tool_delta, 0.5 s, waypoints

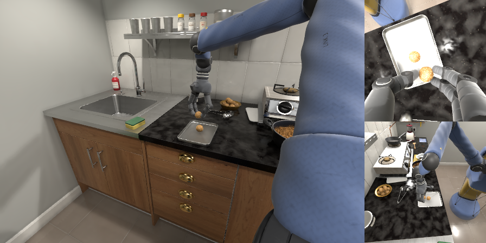R 90 337 792, -6 99 -12, -70 5 71, 28, tips 0 -26 176, 15 25 177, -15 23 178. Base. Head -43 26. Camera 422, 0 44 90, 100 0 0

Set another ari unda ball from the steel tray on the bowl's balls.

R390499460478520532484t500507498i500495499m500494498 B500500500 E501501
